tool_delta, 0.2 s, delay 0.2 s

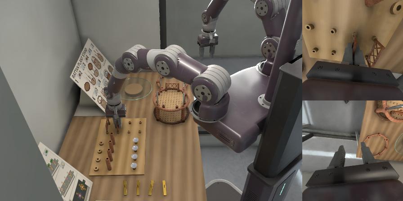R 257 761 1281, 0 100 0, -97 0 -25, 46. L -218 975 1001, -1 100 -1, -100 -1 1, 9. Base. Camera 1010, -3 63 77, 100 5 0

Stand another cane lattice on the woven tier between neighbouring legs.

R500500500 L499499482500500499491 B500500500
